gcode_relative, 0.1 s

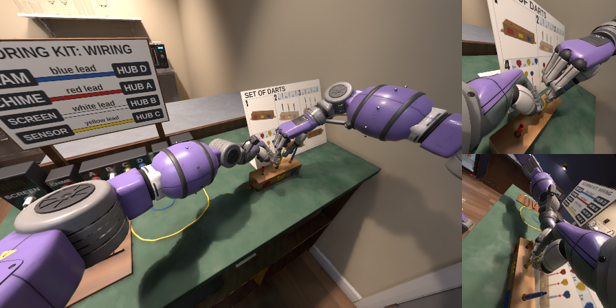R 470 -360 111, 7 17 -98, 23 96 18, 3, tips 13 34 124, 19 59 125, 7 45 70, -10 41 62. L 482 -348 76, -41 -70 -59, -86 50 0, 0, tips 13 -42 123, 17 -49 125, 6 -44 68, -10 -41 60. Base. Head -24 38. Camera 170 -35 430, 72 -32 -62, -41 -91 0

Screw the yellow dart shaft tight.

T1 G91 G1 X0.0 Y0.0 Z0.0 A0.0 B0.0 C0.0 S0.0
T1 M100 (thumb) -1.5 2.0 0.0
T1 M100 (index) 1.3 -1.6 0.0
